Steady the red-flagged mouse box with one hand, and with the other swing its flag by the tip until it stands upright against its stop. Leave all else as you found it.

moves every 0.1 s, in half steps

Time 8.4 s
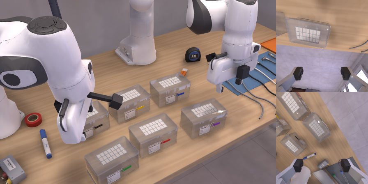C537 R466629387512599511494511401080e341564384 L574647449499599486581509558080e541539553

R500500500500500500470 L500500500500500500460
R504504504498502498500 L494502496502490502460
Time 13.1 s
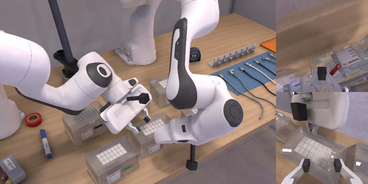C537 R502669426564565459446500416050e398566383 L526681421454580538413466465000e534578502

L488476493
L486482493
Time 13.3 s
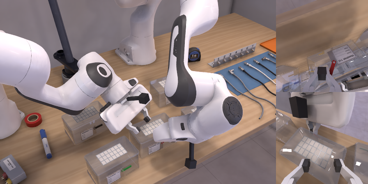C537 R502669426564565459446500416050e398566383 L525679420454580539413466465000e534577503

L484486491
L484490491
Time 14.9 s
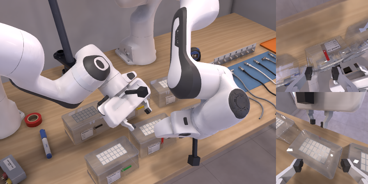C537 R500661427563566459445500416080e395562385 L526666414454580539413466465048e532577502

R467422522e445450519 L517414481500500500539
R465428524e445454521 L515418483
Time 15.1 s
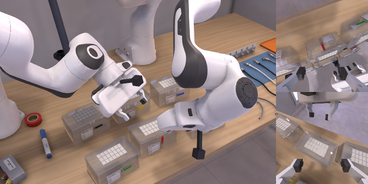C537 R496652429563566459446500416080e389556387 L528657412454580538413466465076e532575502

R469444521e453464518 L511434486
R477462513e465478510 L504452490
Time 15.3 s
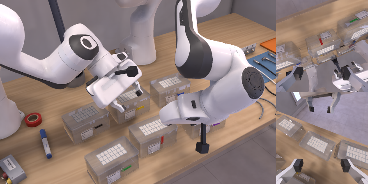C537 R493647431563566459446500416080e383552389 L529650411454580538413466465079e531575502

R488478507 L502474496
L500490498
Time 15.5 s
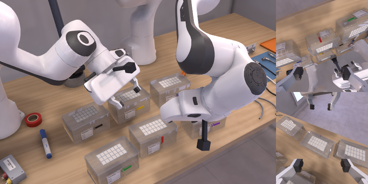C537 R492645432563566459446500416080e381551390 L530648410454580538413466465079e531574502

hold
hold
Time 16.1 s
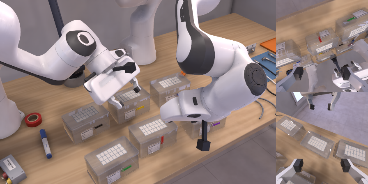C537 R492645432563566459445500416080e381551390 L529648410454580539413466465079e531575502

hold
hold
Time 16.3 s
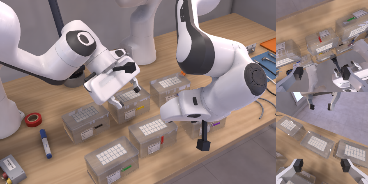C537 R492645432563566459445500416080e381551390 L529648410454580539413466465079e531575502

done
